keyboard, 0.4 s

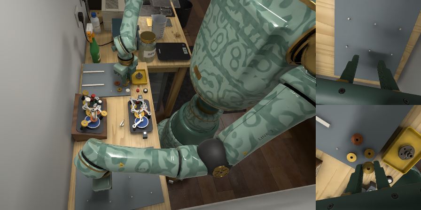R -74 663 564, -1 100 -1, 58 1 82, 24. L -96 632 115, 0 100 0, 16 0 -99, 40. Base. Camera 731, 10 84 54, 99 -12 0

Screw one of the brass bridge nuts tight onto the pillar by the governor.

R> d13 r19 s46 q46 j1 x10
